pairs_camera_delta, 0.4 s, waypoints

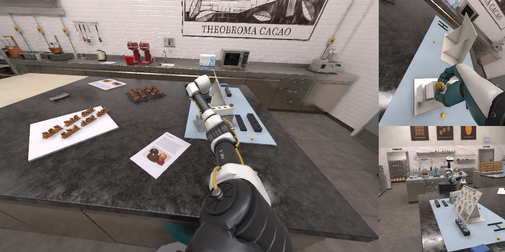R 86 -125 860, -3 81 58, 32 -55 77, 26, tips 17 28 124, 24 69 125, 6 69 125, -10 41 56, -22 42 51. Base. Head -58 34. Camera 563, 3 -81 -58

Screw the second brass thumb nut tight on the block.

position x=-1 y=-2 z=-2 rotation rx=+0.9 ry=-29.5 rz=-21.1 grip=+1 thumb thumb_x=+0 thumb_y=-2 thumb_z=+0 index index_x=+0 index_y=-1 index_z=+0 middle middle_x=+0 middle_y=+1 middle_z=+0 ring ring_x=+0 ring_y=+0 ring_z=+2 little little_x=+1 little_y=-1 little_z=+0 | base forward=+0 left=+0 turn_left=+0.0 | head pan=+0.5 tilt=+0.0
